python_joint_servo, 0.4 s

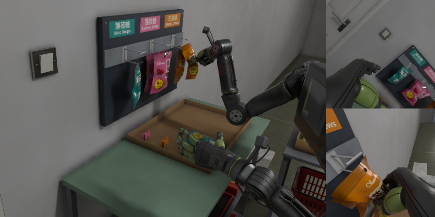R joints 45 9 22 115 -40 -100 69, 491 -508 333, 72 -23 -65, -30 -95 1, 12, tips 15 30 125, 15 70 126, 7 44 72, -10 41 64, -22 39 57. L joints 2 26 1 126 72 -36 54, 458 129 290, 23 -97 2, -97 -23 -10, 96, tips 15 12 123, 21 -106 124, 4 -106 125, -13 -107 122, -28 -104 102. Torso joints 436. Base. Camera 524 874 699, 6 -91 -41, -99 -10 6
right.servo_j([0.779, 0.158, 0.375, 2.001, -0.700, -1.738, 1.211])
right.gripper.move(0.012)
right.move_thumb(0.015, 0.030, 0.125)
right.move_index(0.015, 0.070, 0.126)
right.move_middle(0.007, 0.044, 0.072)
right.move_ring(-0.010, 0.041, 0.064)
right.move_little(-0.022, 0.039, 0.057)
left.servo_j([0.029, 0.457, 0.019, 2.208, 1.252, -0.632, 0.947])
left.gripper.move(0.096)
left.move_thumb(0.015, 0.012, 0.123)
left.move_index(0.021, -0.106, 0.124)
left.move_middle(0.004, -0.106, 0.125)
left.move_ring(-0.013, -0.107, 0.122)
left.move_little(-0.028, -0.104, 0.102)
torso.move(0.436)
base.move(0.000, 0.000, 0.000)

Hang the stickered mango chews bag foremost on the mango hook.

right.servo_j([0.787, 0.152, 0.340, 1.949, -0.785, -1.719, 1.279])
right.gripper.move(0.010)
right.move_thumb(0.015, 0.031, 0.124)
right.move_index(0.015, 0.069, 0.125)
right.move_little(-0.021, 0.039, 0.057)
